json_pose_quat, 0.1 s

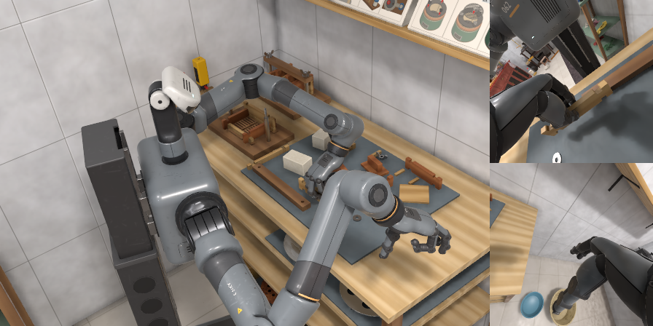R 463 -444 285, 1 -1 -100, 98 -20 1, 96, tips 17 -13 122, 29 106 123, 6 107 125, -13 40 67. L 449 39 75, 0 -1 -100, 95 31 -1, 7, tips 17 -36 123, 25 -60 124, 6 -59 124, -13 -42 57. Base. Camera -14 -1152 1163, 16 78 -60, 95 -29 -12
{"right": {"position": [0.463, -0.444, 0.285], "rotation": [0.005, 0.774, 0.633, 0.001], "gripper": 0.096, "thumb": [0.017, -0.013, 0.122], "index": [0.029, 0.106, 0.123], "middle": [0.006, 0.107, 0.125], "ring": [-0.013, 0.040, 0.067]}, "left": {"position": [0.449, 0.039, 0.075], "rotation": [0.002, 0.588, 0.809, -0.004], "gripper": 0.007, "thumb": [0.017, -0.036, 0.123], "index": [0.025, -0.060, 0.124], "middle": [0.006, -0.059, 0.124], "ring": [-0.013, -0.042, 0.057]}, "base": [0.000, 0.000, 0.000]}

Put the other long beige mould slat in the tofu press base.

{"left": {"position": [0.448, 0.042, 0.075], "gripper": 0.000, "thumb": [0.019, -0.055, 0.116], "index": [0.024, -0.050, 0.121], "middle": [0.006, -0.050, 0.120], "ring": [-0.013, -0.042, 0.056]}}
